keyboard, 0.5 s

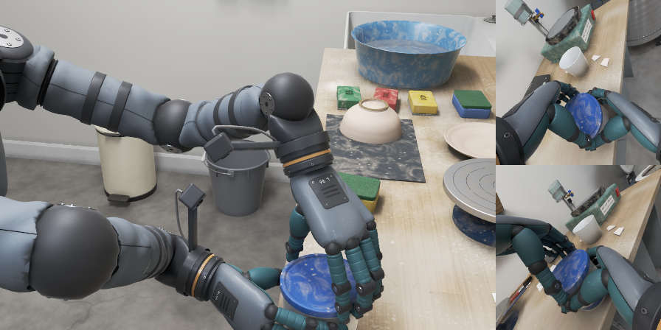R 92 492 515, 95 23 20, 21 0 -98, 92, tips 15 -11 123, 21 96 125, 4 96 125, -13 96 122, -28 91 108. L 87 455 510, 1 100 1, -50 0 87, 96, tips 15 14 122, 22 -98 126, 4 -100 125, -13 -97 121, -28 -95 107. Camera 1442, 0 50 87, 100 0 0

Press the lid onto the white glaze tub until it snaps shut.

R> x14 thumb -1 -5 -1 index 1 3 0 middle 0 2 0 little 0 -1 0 L> x12 thumb -1 11 1 index 0 -5 0 middle -1 -3 1 ring 0 -2 0
